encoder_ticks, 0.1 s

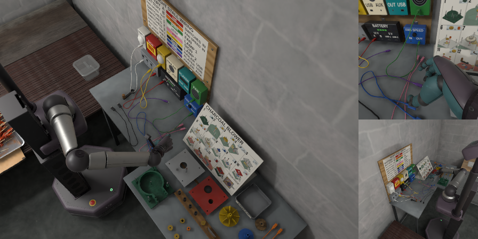R joints 98 82 63 78 -17 51 -39, 427 -352 96, 7 61 -79, 99 -10 0, 48, tips 15 5 123, 15 92 125, 6 44 74, -10 40 66, -21 39 60. Torso joints 753. Base. Camera 27 -1000 1634, 32 39 -87, 79 -61 1
3168,2985,2765,2940,1854,2626,1599,48,15,5,123,15,92,125,6,44,74,-10,40,66,-21,39,60,753,0,0,2048

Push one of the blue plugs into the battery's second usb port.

3222,2951,2742,3054,1866,2456,1670,34,16,15,108,16,80,111,6,44,74,-10,40,65,-21,39,60,753,0,0,2048
